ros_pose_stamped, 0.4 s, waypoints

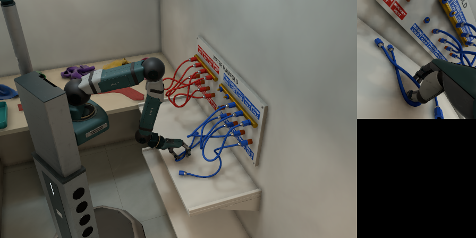R 398 -296 806, 29 -27 -92, 67 -63 40, 32, tips 15 25 124, 21 71 126, 4 72 125. Base. Camera -603 -1246 2046, 58 56 -59, 70 -72 0
pose: {position: {x: 0.3980, y: -0.2961, z: 0.8056}, orientation: {x: 0.899, y: 0.388, z: 0.082, w: 0.187}}
gripper: {position: 0.0318}
thumb: {thumb_x: 0.0152, thumb_y: 0.0247, thumb_z: 0.1240}
index: {index_x: 0.0209, index_y: 0.0712, index_z: 0.1256}
middle: {middle_x: 0.0044, middle_y: 0.0717, middle_z: 0.1252}
base: {forward: 0.0000, left: 0.0000, turn_left: 0.000}

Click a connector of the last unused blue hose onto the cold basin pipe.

pose: {position: {x: 0.3704, y: -0.2665, z: 0.8254}, orientation: {x: 0.898, y: 0.392, z: 0.081, w: 0.182}}
gripper: {position: 0.0403}
thumb: {thumb_x: 0.0139, thumb_y: 0.0161, thumb_z: 0.1252}
